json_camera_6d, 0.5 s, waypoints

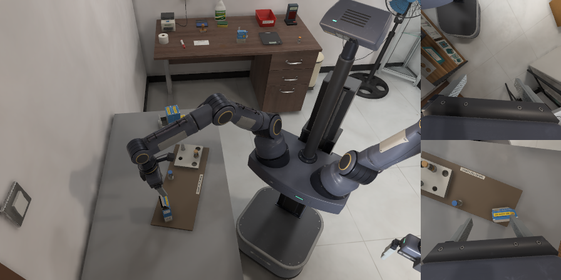R -192 175 1109, 21 61 76, 30 70 -65, 84. L 565 368 807, 0 68 73, 81 43 -40, 110. Base. Camera 1930, 0 -68 -73
{"right": {"position": [-0.192, 0.175, 1.109], "rotation": [0.931, -0.363, 0.035, 0.298, 0.702, -0.646], "gripper": 0.084}, "left": {"position": [0.565, 0.368, 0.807], "rotation": [0.591, -0.592, 0.548, 0.807, 0.433, -0.402], "gripper": 0.110}, "base": [0.000, 0.000, 0.000]}

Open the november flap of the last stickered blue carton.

{"right": {"position": [-0.191, 0.200, 1.085], "rotation": [0.930, -0.366, 0.032, 0.298, 0.700, -0.649], "gripper": 0.084}, "left": {"position": [0.565, 0.367, 0.807], "rotation": [0.591, -0.592, 0.548, 0.807, 0.434, -0.402], "gripper": 0.110}, "base": [0.000, 0.000, 0.000]}
